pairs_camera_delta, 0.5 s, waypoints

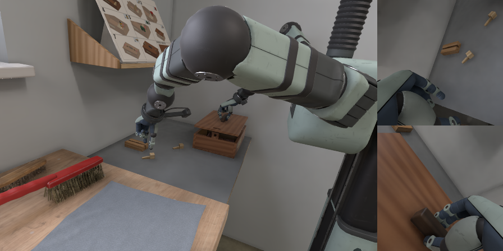R 190 -39 1152, -10 92 37, -91 -24 34, 13, tips 12 26 104, 21 51 106, 5 52 105, -9 36 47. L -129 55 686, -10 94 33, 53 33 -78, 20, tips 13 -17 104, 13 -62 105, 5 -36 62, -8 -34 56. Base. Camera 1259, 10 -94 -32

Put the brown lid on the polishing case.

R: position x=-1 y=+7 z=+2 rotation rx=+0.5 ry=+0.8 rz=-0.6 grip=-12 thumb thumb_x=+2 thumb_y=+18 thumb_z=-7 index index_x=-2 index_y=-12 index_z=-4 middle middle_x=+0 middle_y=-9 middle_z=-4 ring ring_x=+0 ring_y=+0 ring_z=+0 | L: position x=+0 y=+0 z=+0 grip=-1 thumb thumb_x=+0 thumb_y=+0 thumb_z=+0 index index_x=-1 index_y=-1 index_z=+0 middle middle_x=+0 middle_y=+0 middle_z=-1 ring ring_x=+0 ring_y=+0 ring_z=+0 | base forward=+0 left=+0 turn_left=+0.0
